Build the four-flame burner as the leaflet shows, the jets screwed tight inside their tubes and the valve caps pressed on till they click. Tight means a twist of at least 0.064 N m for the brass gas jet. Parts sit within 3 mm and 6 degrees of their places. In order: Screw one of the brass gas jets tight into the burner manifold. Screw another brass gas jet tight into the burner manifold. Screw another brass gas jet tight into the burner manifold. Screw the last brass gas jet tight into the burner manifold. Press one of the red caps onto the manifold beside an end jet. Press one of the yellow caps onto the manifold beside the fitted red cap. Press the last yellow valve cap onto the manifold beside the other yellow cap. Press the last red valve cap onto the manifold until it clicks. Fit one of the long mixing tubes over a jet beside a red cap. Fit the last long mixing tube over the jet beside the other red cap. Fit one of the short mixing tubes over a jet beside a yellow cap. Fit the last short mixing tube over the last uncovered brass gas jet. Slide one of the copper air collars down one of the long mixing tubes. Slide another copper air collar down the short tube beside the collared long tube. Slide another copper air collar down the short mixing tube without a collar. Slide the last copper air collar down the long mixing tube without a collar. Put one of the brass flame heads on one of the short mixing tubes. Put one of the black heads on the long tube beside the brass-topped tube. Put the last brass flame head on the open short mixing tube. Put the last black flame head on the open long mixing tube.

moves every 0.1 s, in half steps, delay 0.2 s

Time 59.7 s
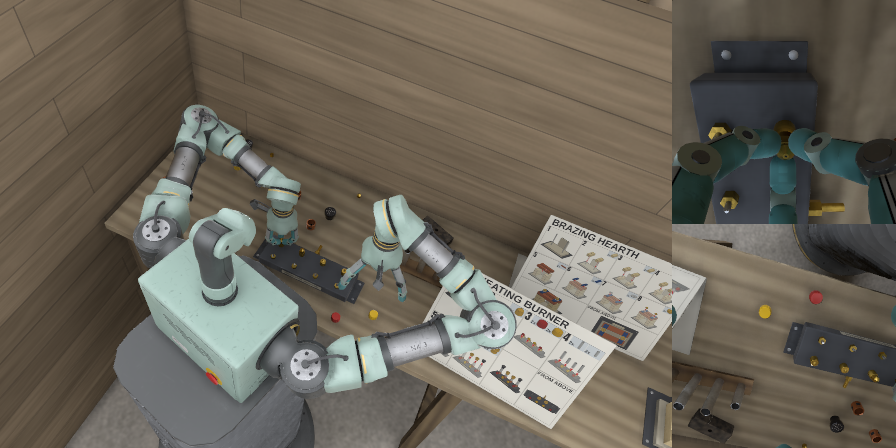C553 R551763410500600500423500564142t500418647i571541647m429541647e599726365 L493822472499600503491497600008t500513645i509494646m490493646e435745505

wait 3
L497498499
hold
L497498499500506500500
L500498500496520498500
L500498500495548499500
L501498502495590499500
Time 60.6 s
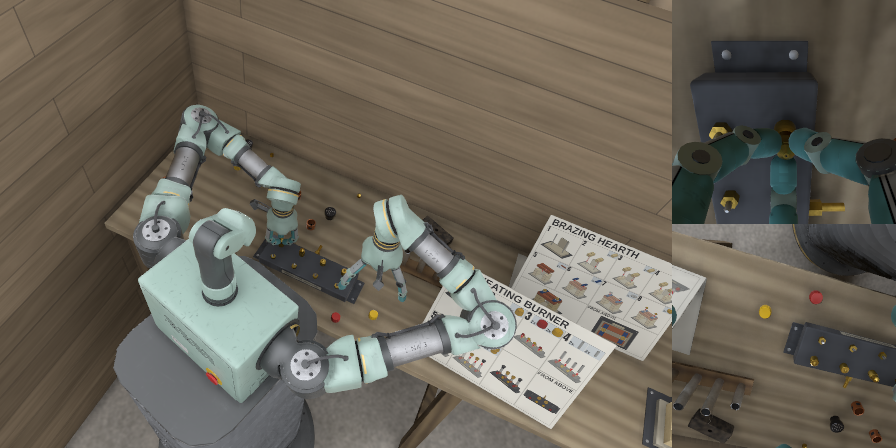C553 R551763410500600500423500564142t500418647i571541647m429541647e599726365 L493822472498600503492497600008t500513645i509495646m489494646e435745505

L500498500497624499500
L500498500499646498500t500494497i489506493
L500498500500652500500e512460497
L502498499500654500500
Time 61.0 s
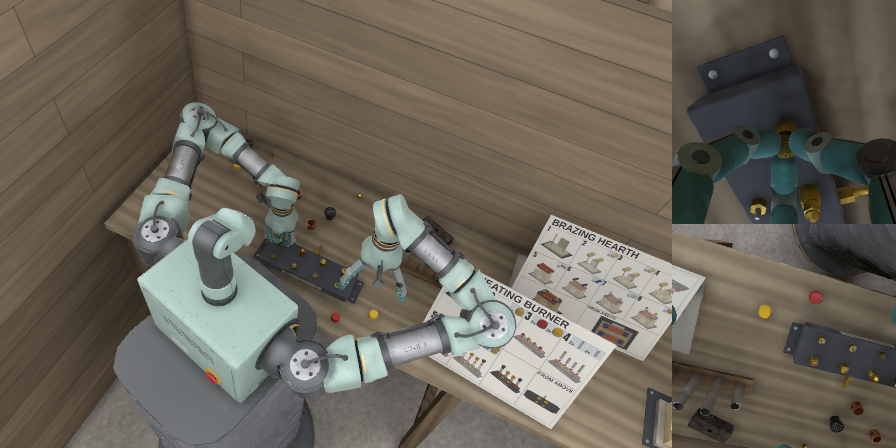C553 R551763410500600500423500563142t500418647i571541647m429541647e599726365 L493822473500600500523500597008t500513645i509494646m489494646e434743505

L502498499500654500500e522456494
L501498497500652500500
L501498497499652498500
L501500497499652498500
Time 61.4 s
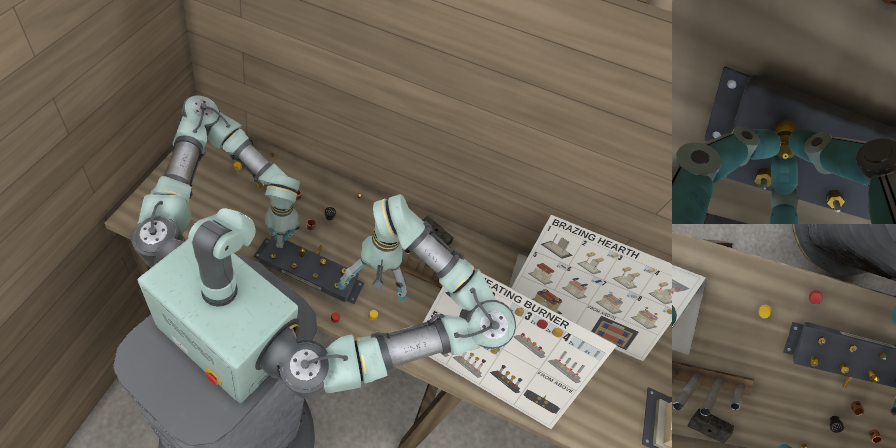C553 R551763411500600500423500564142t500418647i571541647m429541647e599726365 L493822473500600500594500535008t500513645i509494646m489494646e436736504

L501498497499654498500e522462490
L500498496500654500500
L498498497500654500500
L498498497500654500500
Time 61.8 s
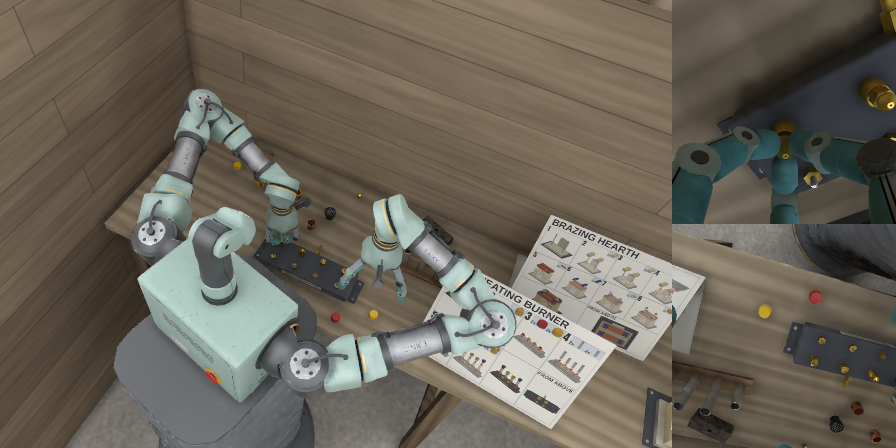C553 R551763411500600500423500563142t500418647i571541647m429541647e599726365 L493822473500600500587499450008t500512645i509494646m489494646e439730503

L498498497500654500500
L498500497500654500500
L498500497500652500500t500495498i490507494m512505494e527468487
L498500497500652500500
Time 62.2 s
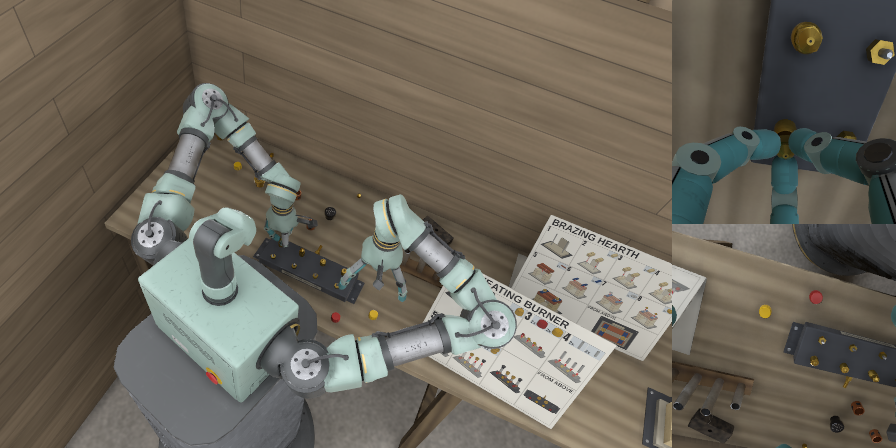C553 R551763411500600500423500564142t500418647i571541647m429541647e599726365 L493822473500600500515499401008t500513645i509494646m489494646e442723501

L496498498500652500500
L496498498500650500500e512488493
L496498498500648500500
L496500498500650500500
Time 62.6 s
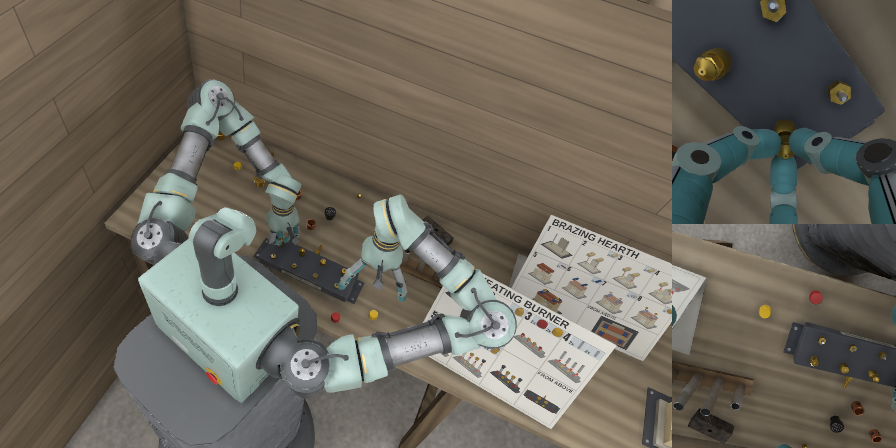C553 R551763410500600500423500564142t500418647i571541647m429541647e599726365 L493822473500600500442500418008t500513645i509494646m489494646e446718499

L497500499500632500500t500497499i494504497m507504497
L497500499500588500500t500499500i499501500m501501500e510496497
L497500499500540500500t500501500i501500500m499500500e498508504
L497500499500508500500t500503500i502499500m498499500e492520510
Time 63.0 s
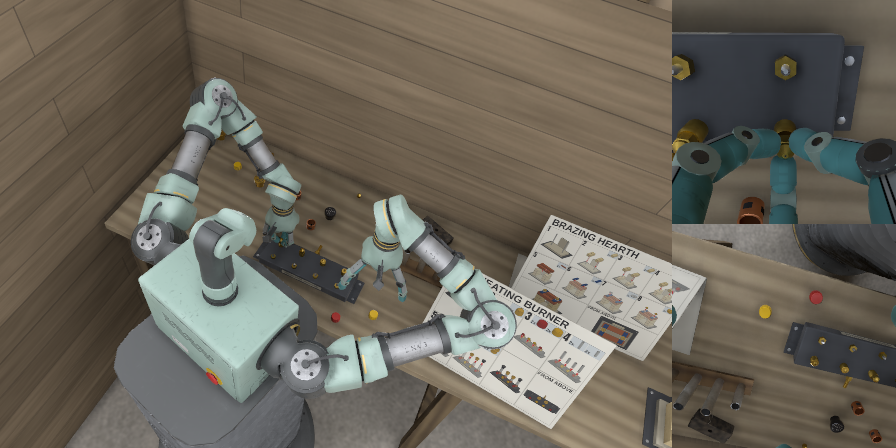C553 R551763410500600500423500564142t500418647i571541647m429541647e599726365 L493822473500600500400500501008t500513645i509494646m489493646e448715497

L497500499500478500500i503499499m498498499e488526512
L500498500500434500500t500503500e474542520
L499498498500388500500t500500499e463558524
L499498498500360500500t500500501i503498500m498499500e453574527
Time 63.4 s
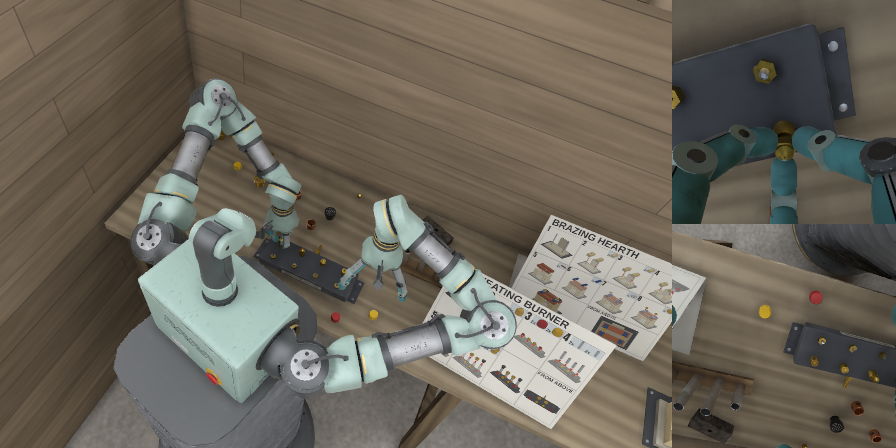C553 R551763410500600500423500563142t500418647i571541647m429541647e599726365 L493822473499600500401499516013t500516646i512493646m487492647e447716498

L497498499500350500500t500501501
L497496499502348499500i502499501
L497496499502348499500
L499496498500348500500t500501500
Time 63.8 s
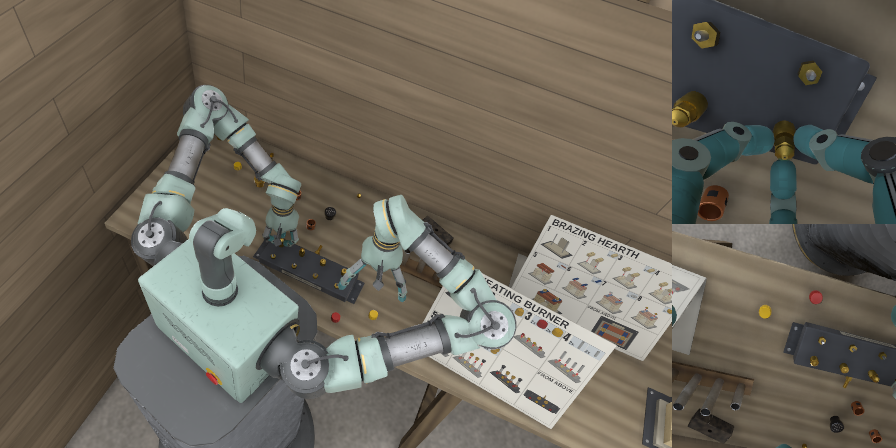C553 R551763410500600500423500564142t500418647i571541647m429541647e599726365 L493822473500600499414499448018t500517646i514491646m485491646e441727502

L499498498500348500500
L499498498500348500500
L497498499500346500500
L498498497500346500500
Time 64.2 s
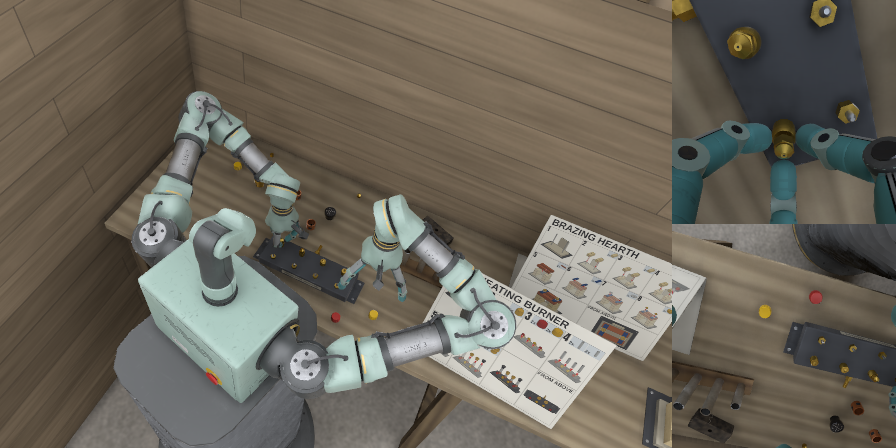C553 R551763410500600500423500564142t500418647i571541647m429541647e599726365 L493822473500600499485499401019t500518646i515491647m485491646e437734504

L499498498500348500500
L499498498500348500500
L499498498500348500500
L499498498500348500500
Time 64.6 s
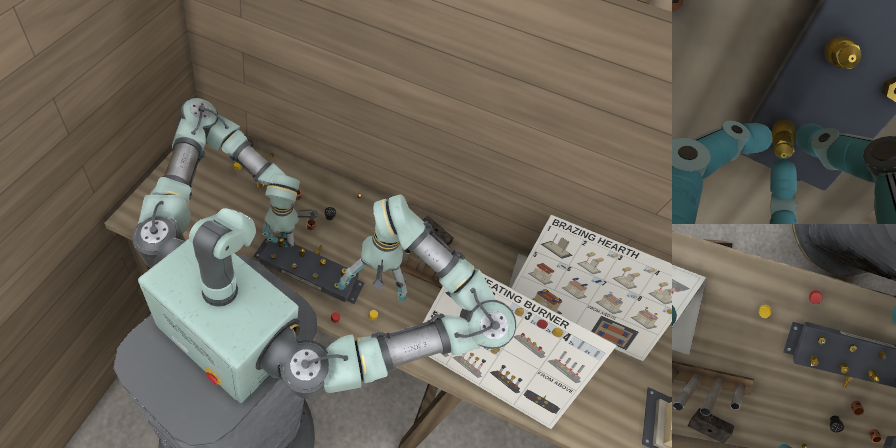C553 R551763410500600500423500564142t500418647i571541647m429541647e599726365 L493822473500600500567499426020t500518646i515491647m485491646e434741505

L499498498500348500500e497530499
L499498498500350500500
L499498498500352500500
L498496497500352500500
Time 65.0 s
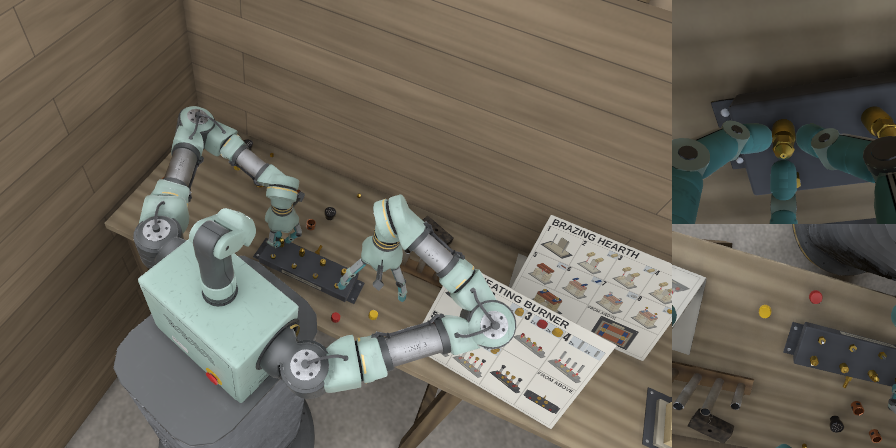C553 R551763410500600500423500564142t500418647i571541647m429541647e599726365 L493822473500600500600500505020t500518646i515491647m485491646e432747505

L498498497501350502500
L498498497501348502500
L499498498500348500500
L499498498500348500500
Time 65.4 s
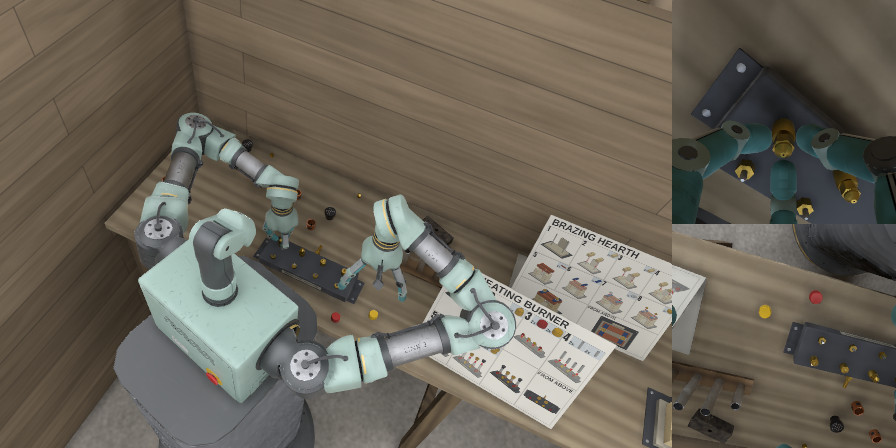C553 R551763410500600500423500564142t500418647i571541647m429541647e599726365 L493822473501600500570500572020t500518646i515491647m485491646e431753505

L497498499500362500500t500496501i495503500m503502501
L499498498500404500500
L499498498500450500500t500495500i495503500m504503500
L500496500500482500500t500494500i495503500m505503500
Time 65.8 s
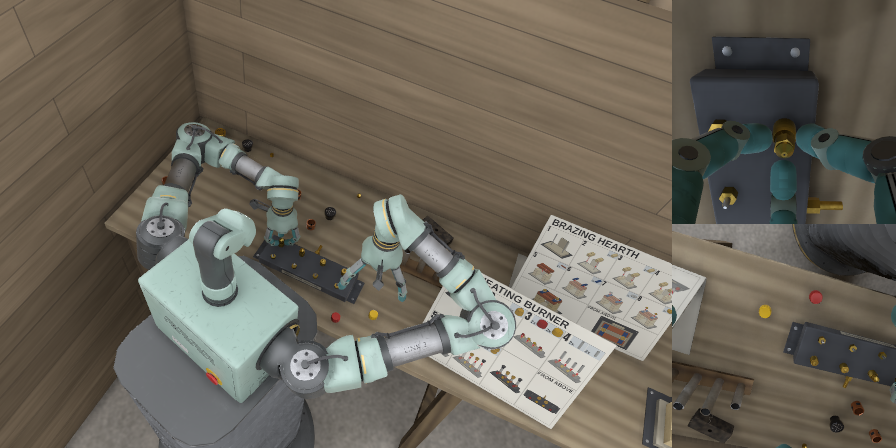C553 R551763410500600500423500564142t500418647i571541647m429541647e599726365 L493822473500600500480500598018t500517647i514491647m485491646e430761504

L499498498500492500500t500494499i499501499m505503499
Lt500498499i496502498m503502499
L499498498500496500500t500495497i491505495m507504496
Lt500493496i488506494m509506494
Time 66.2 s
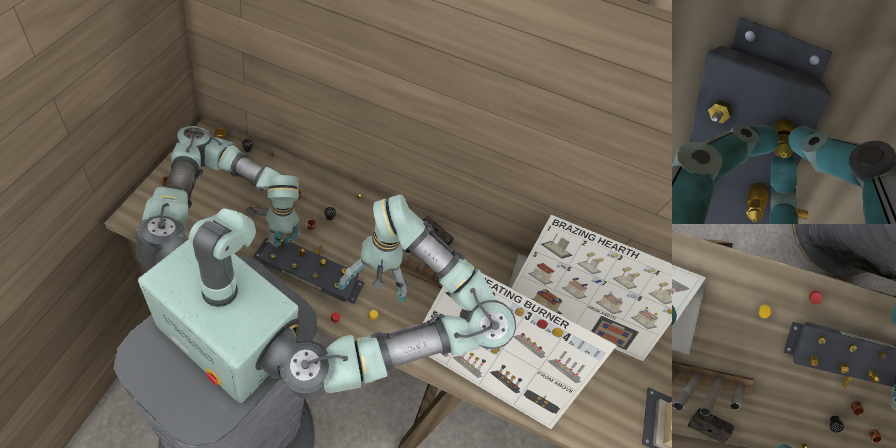C553 R551763410500600500423500564142t500418647i571541647m429541647e599726365 L493822473500600500458500591010t500513648i511493648m488493648e430763503

Li490505495m508505495
hold
Lt500494497
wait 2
L499498498502532499500
L499498498502576499500
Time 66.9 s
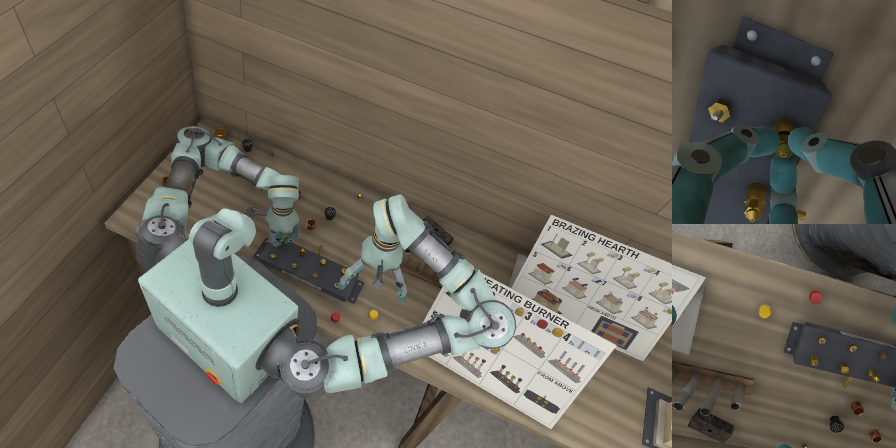C553 R551763410500600500423500564142t500418647i571541647m429541647e599726365 L493822473500600500456500590008t500512647i511494647m489493647e430763503

L499498498502618499500
L499496498500636500500
L499498498500642500500i491507495m509504495e506450506
L499498498500642500500t500492496i490507494m510505494
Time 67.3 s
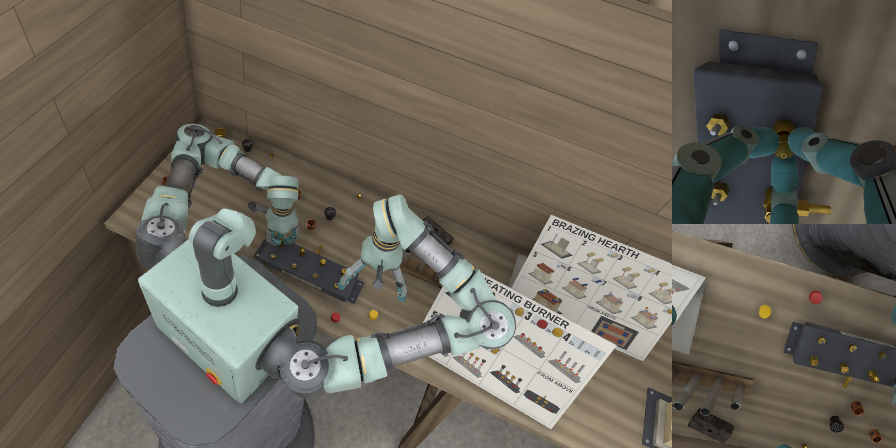C553 R551763410500600500423500564142t500418647i571541647m429541647e599726365 L493822473500600501488499599008t500512647i510493647m489494647e430760504

L499498498500642500500t500491495i489508493m512505493
L499498498500642500500
L499496498500642500500
L499496498500644500500
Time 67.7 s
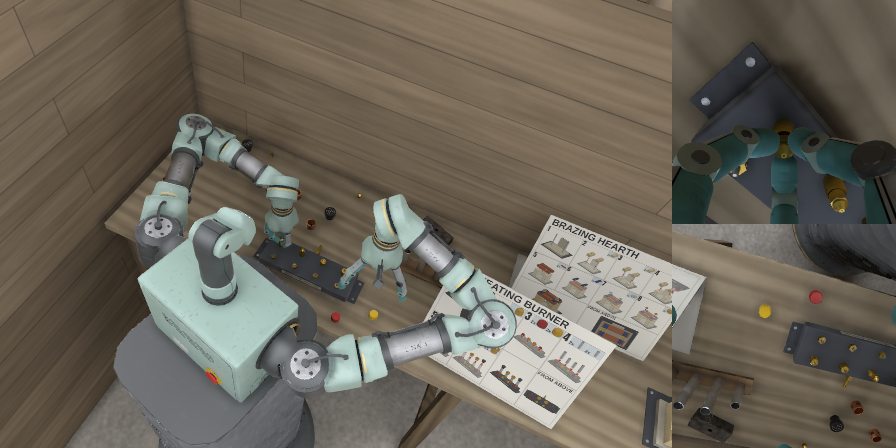C553 R551762411500600500423500563142t500418647i571541647m429541647e599726365 L493822473500600500565500576008t500512647i510494647m489494646e432752505

L499496498500644500500
L499496498500642500500
L499498498500642500500
L499498498500642500500
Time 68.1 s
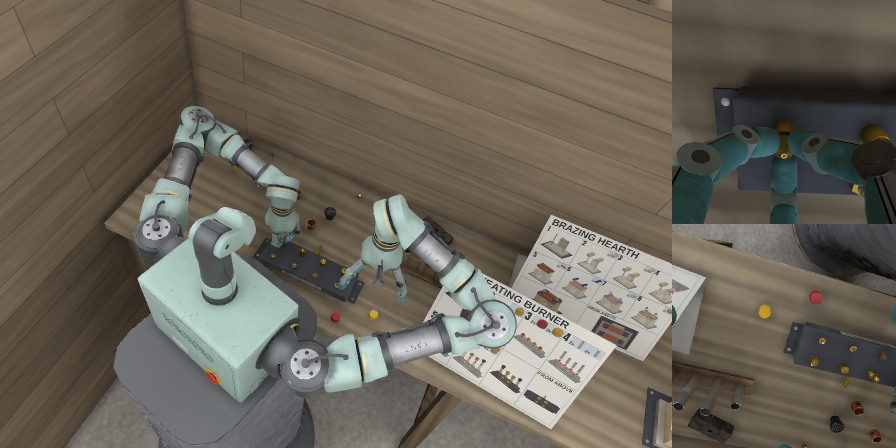C553 R551763411500600500423500564142t500418647i571541647m429541647e599726365 L493822473500600500599500514008t500512646i510494647m489494646e433746505

L499496498499642498500
L499496498499642498500
L499496498500642500500
L499498498500644500500
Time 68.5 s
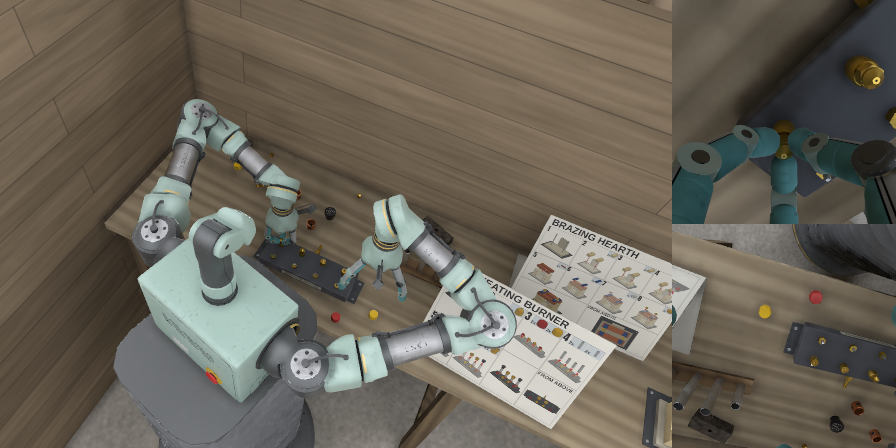C553 R551763410500600500423500564142t500418647i571541647m429541647e599726365 L493822473500600500578500437008t500512646i510494647m489494646e435740505

L499498498500644500500e519458493
L499498498500642500500
L499496498500642500500
L499496498500642500500
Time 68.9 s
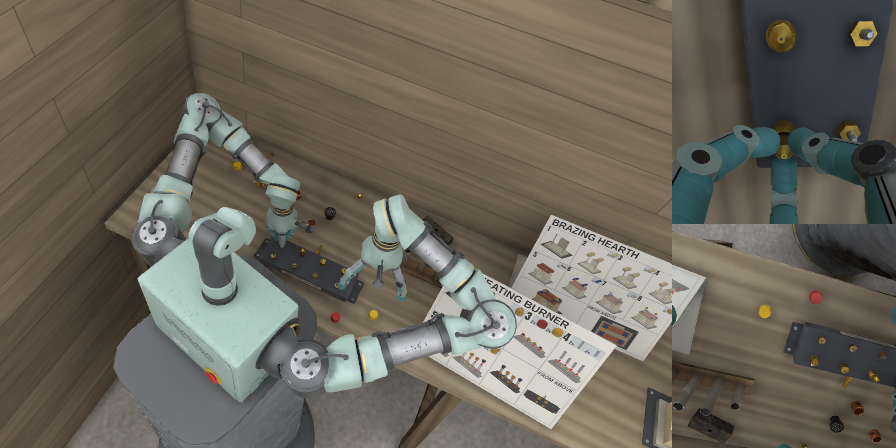C553 R551763410500600500423500564142t500418647i571541647m429541647e599726365 L493822473500600499496499400008t500512646i510494647m489494646e437734504

L499496498500644500500
L497498499500642500500
L499498498500642500500
L499498498500640500500t500492496i490507494m510505495
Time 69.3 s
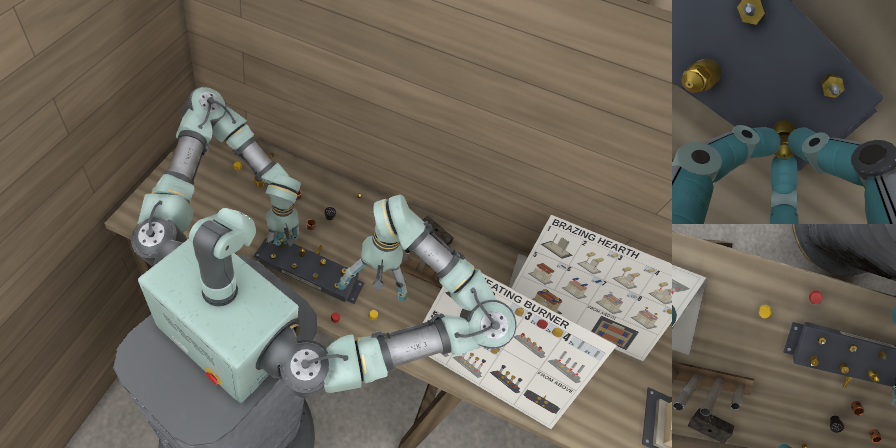C553 R551763410500600500423500564142t500418647i571541647m429541647e599726365 L493822473500600499424499435008t500512646i510494647m489494646e441727502

L499498498500610500500t500497499i495503498m505502498
Lt500501500i501500500m500499500
L497498499500522500500t500502500i501499500m499499500
L497498499500500500500t500502500i502499500m498498500
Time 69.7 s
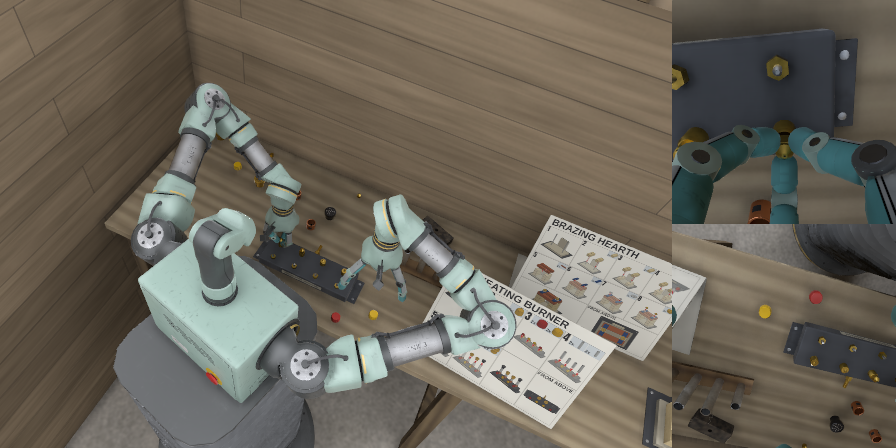C553 R551763410500600500423500564142t500418647i571541647m429541647e599726365 L493822473499600500400499508008t500513647i510494647m489494646e444722501

L497498499500462500500t500503500i503498500m497498500
L499498498500414500500t500503500i503498500m497498500
L499498498500374500500i504498500
L499498498500354500500
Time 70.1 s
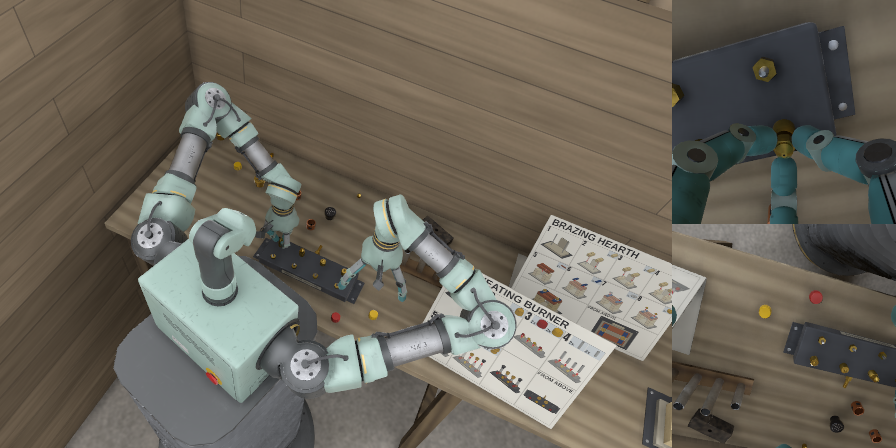C553 R551763410500600500423500563142t500418647i571541647m429541647e599726365 L493822473499600500401500517013t500515647i512493647m487493647e444722500

L497498499500350500500
L496498498500350500500e486532508
L496498498500350500500t500501500
L499498498500350500500
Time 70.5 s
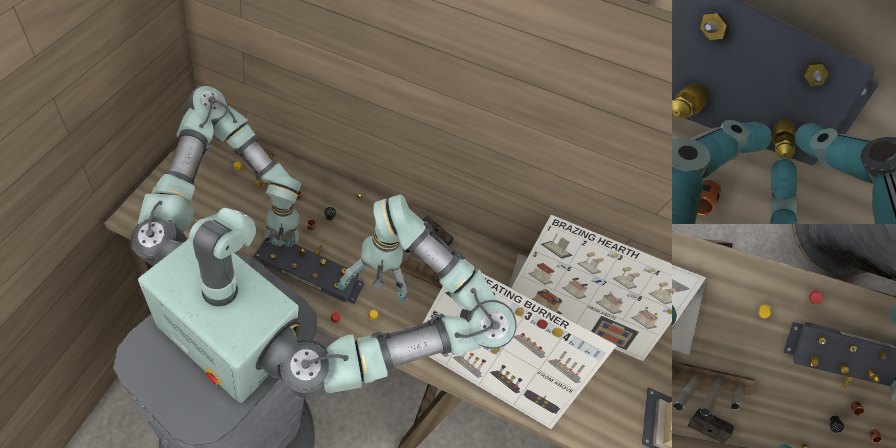C553 R551763410500600500423500564142t500418647i571541647m429541647e599726365 L493822473500600499419499441020t500518647i516491647m485491647e441727502

L499498498500348500500
L499498498500348500500
L499498498500348500500
L498498497500350500500
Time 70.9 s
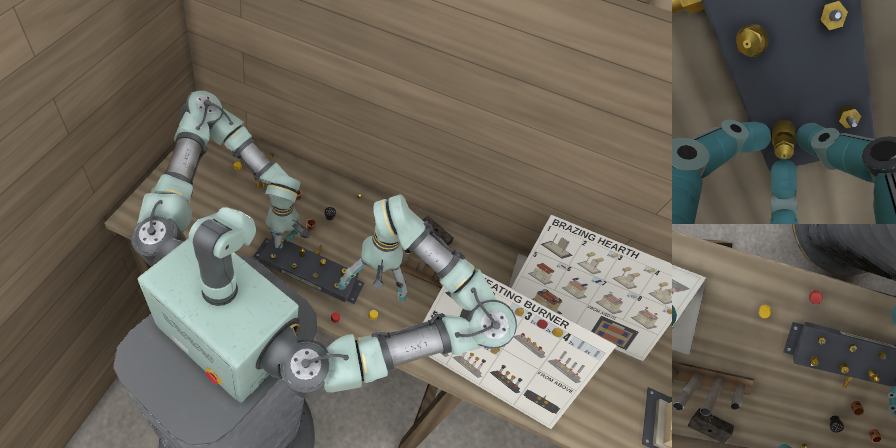C553 R551763410500600500423500564142t500418647i571541647m429541647e599726365 L493823473500600499492499400021t500518647i516491647m485491647e438733504

L499498498500350500500
L499498498500350500500
L499498498501348502500
L499498498501348502500
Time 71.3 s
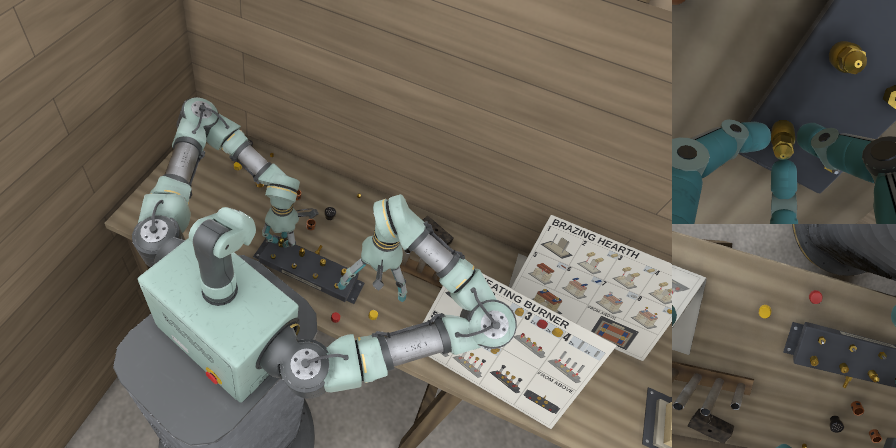C553 R551763410500600500423500564142t500418647i571541647m429541647e599726365 L493822473500600499572499430021t500519647i516491647m485491647e435740505

L497498499501348502500
L497498499502350499500e495536499
L499498498502350499500
L498498497502350499500
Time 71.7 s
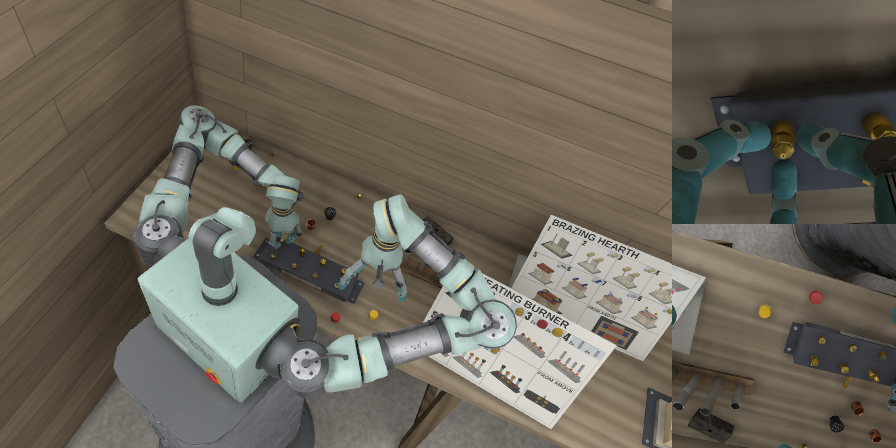C553 R551763410500600500423500564142t500418647i571541647m429541647e599726365 L493822473500600500599500511021t500519647i516491647m485491647e433747505

L498498497500348500500
L499498498500348500500
L499500498500350500500
L499500498500352500500t500498500i497502500m502501500
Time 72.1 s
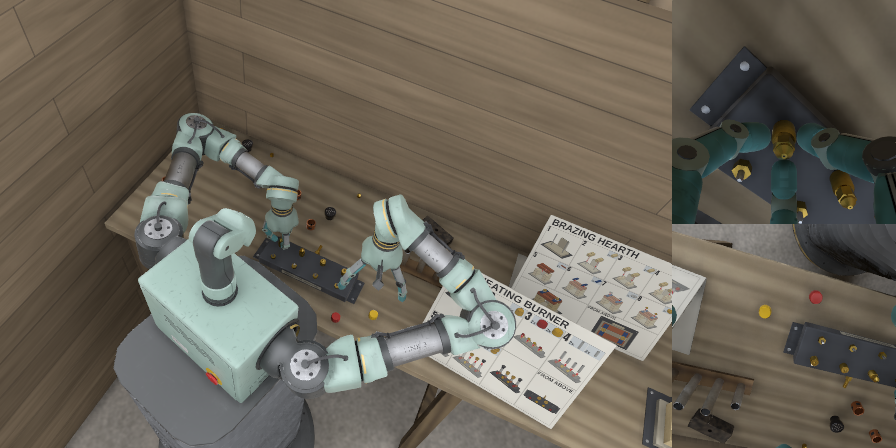C553 R551763410500600500423500564142t500418647i571541647m429541647e599726365 L493822473500600501556499583021t500519647i516491647m485491647e431753505

L499500498500384500500t500494500i494503500m505503500
L499498498500428500500i494503499
L499496498500468500500t500494500i494503499m505503500
L499496498500488500500t500494500i494503500m501501500
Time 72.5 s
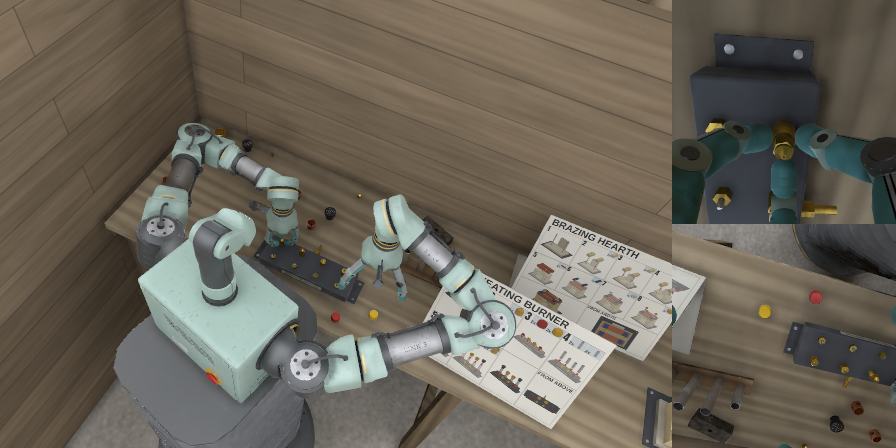C553 R551763410500600500423500564142t500418647i571541647m429541647e599726365 L493823473500600500476500597016t500516647i514492647m486492647e430761504

L499498498500494500500t500497499i496502498m504502498
L499498498500496500500t500494496i492505495m508505495
Li491505493m509506494
L499498498500498500500i491505495
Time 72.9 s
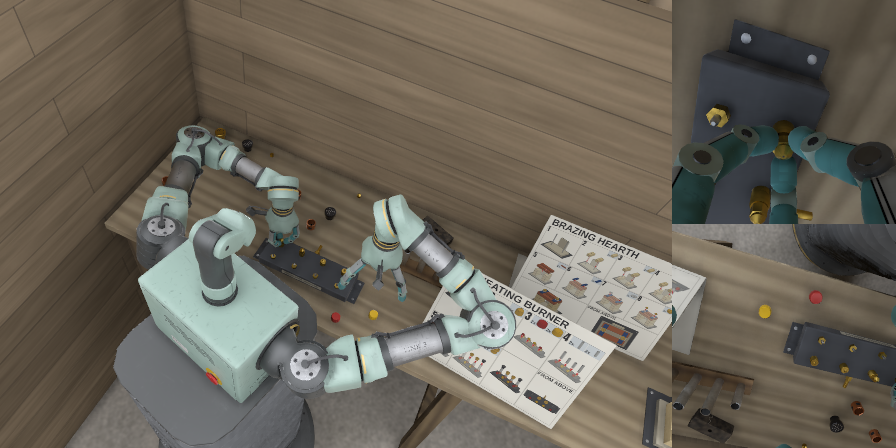C553 R551763410500600500423500564142t500418647i571541647m429541647e599726365 L493823473500600500462500592010t500512648i511493648m488493648e430762503

Li492504495m508505496
hold
hold
L499496498500550500500
L499496498500598500500
